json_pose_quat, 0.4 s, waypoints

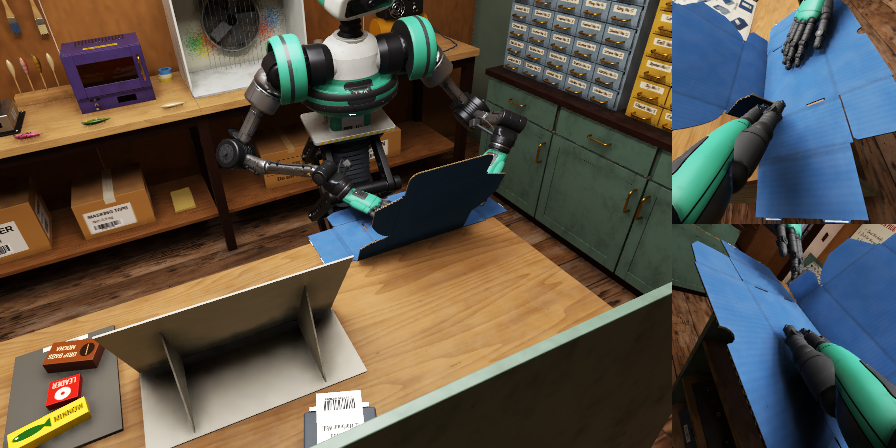R 387 -57 762, 19 19 -96, 66 70 26, 30, tips 55 104 74, 27 144 97, 4 154 101, -18 145 97, -40 125 83. L 442 235 829, 0 3 -100, -43 90 3, 29, tips 56 -104 74, 27 -143 97, 4 -153 103, -18 -145 97, -40 -124 84. Base. Camera 1434 -472 1584, -78 22 -58, 31 95 -6
{"right": {"position": [0.387, -0.057, 0.762], "rotation": [0.052, 0.366, 0.921, 0.122], "gripper": 0.030, "thumb": [0.055, 0.104, 0.074], "index": [0.027, 0.144, 0.097], "middle": [0.004, 0.154, 0.101], "ring": [-0.018, 0.145, 0.097], "little": [-0.040, 0.125, 0.083]}, "left": {"position": [0.442, 0.235, 0.829], "rotation": [0.002, -0.223, 0.975, 0.017], "gripper": 0.029, "thumb": [0.056, -0.104, 0.074], "index": [0.027, -0.143, 0.097], "middle": [0.004, -0.153, 0.103], "ring": [-0.018, -0.145, 0.097], "little": [-0.040, -0.124, 0.084]}, "base": [0.000, 0.000, 0.000]}

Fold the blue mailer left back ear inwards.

{"right": {"position": [0.383, -0.060, 0.745], "rotation": [0.029, 0.363, 0.928, 0.079], "gripper": 0.015, "index": [0.027, 0.141, 0.099], "middle": [0.005, 0.127, 0.123], "ring": [-0.017, 0.142, 0.100]}, "left": {"position": [0.408, 0.194, 0.829], "rotation": [-0.012, -0.372, 0.927, 0.031], "gripper": 0.030, "index": [0.027, -0.144, 0.097], "middle": [0.005, -0.154, 0.101], "ring": [-0.018, -0.145, 0.098]}}
